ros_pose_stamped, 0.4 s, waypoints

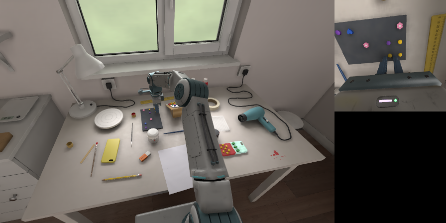R 724 60 782, 0 0 -100, 100 0 0, 17. Base. Head -11 42. Camera 5 134 1421, 72 -14 -67, -20 -98 0
pose: {position: {x: 0.7243, y: 0.0597, z: 0.7821}, orientation: {x: -0.708, y: -0.706, z: 0.001, w: 0.001}}
gripper: {position: 0.0171}
base: {forward: 0.0000, left: 0.0000, turn_left: 0.000}
head: {pan: -0.197, tilt: 0.740}

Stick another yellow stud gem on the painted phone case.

pose: {position: {x: 0.7245, y: 0.0624, z: 0.7715}, orientation: {x: -0.708, y: -0.706, z: 0.000, w: 0.000}}
